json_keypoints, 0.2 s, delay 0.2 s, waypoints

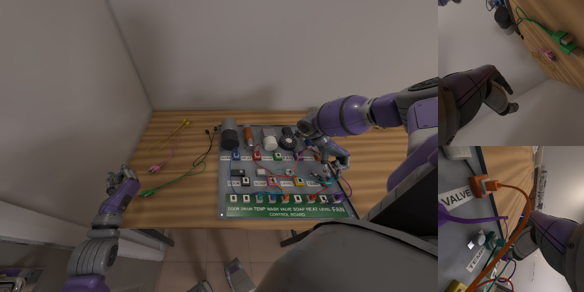R 136 -557 907, -67 37 -64, -44 -89 -5, 8, tips 15 30 124, 15 65 126, 7 42 72, -10 40 66. L 457 138 1000, 98 21 4, -21 98 -5, 12, tips 15 -27 124, 15 -66 125, 6 -43 74, -10 -40 66. Base. Head -28 50. Camera 96 -36 1410, 57 -30 -76, -47 -88 0
{"right": {"points": [216.7, -601.3, 983.6, 142.1, -543.9, 907.9, 129.5, -569.3, 906.4], "thumb": [14.9, 29.7, 124.2], "index": [15.1, 64.7, 125.7], "middle": [6.7, 41.6, 71.8], "ring": [-9.9, 40.3, 65.8]}, "left": {"points": [340.3, 111.8, 994.8, 453.9, 153.3, 998.9, 460.8, 121.8, 1000.6], "thumb": [14.8, -27.5, 124.0], "index": [14.9, -66.4, 125.3], "middle": [6.5, -43.2, 74.0], "ring": [-9.8, -40.3, 65.8]}, "base": [0.0, 0.0, 0.000], "head": [-0.488, 0.871]}

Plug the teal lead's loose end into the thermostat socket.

{"right": {"points": [215.8, -601.8, 982.7, 140.1, -546.1, 907.1, 130.0, -566.1, 905.9], "thumb": [14.9, 33.7, 124.2], "index": [16.1, 58.6, 125.6], "middle": [5.7, 43.2, 74.8], "ring": [-10.0, 40.6, 65.1]}, "left": {"points": [341.3, 111.6, 994.9, 454.9, 153.1, 999.0, 461.8, 121.6, 1000.8], "thumb": [14.8, -27.4, 124.0], "index": [14.8, -66.0, 125.9], "middle": [6.3, -42.4, 73.3], "ring": [-9.8, -40.3, 65.9]}, "base": [0.1, 0.1, 0.000]}
